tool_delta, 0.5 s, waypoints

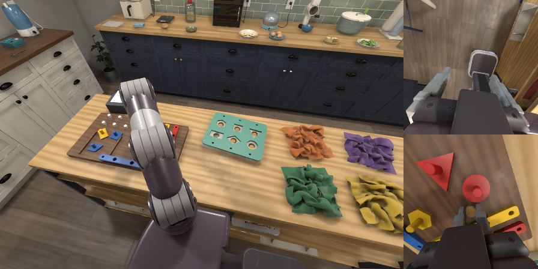R -269 709 567, -6 100 4, 51 0 86, 25. L -415 565 -226, 0 100 0, 21 0 98, 94. Base. Head -78 51. Camera 752, 0 78 62, 100 0 0

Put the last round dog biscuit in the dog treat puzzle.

R468523437499500513497 L500500500 B500500500
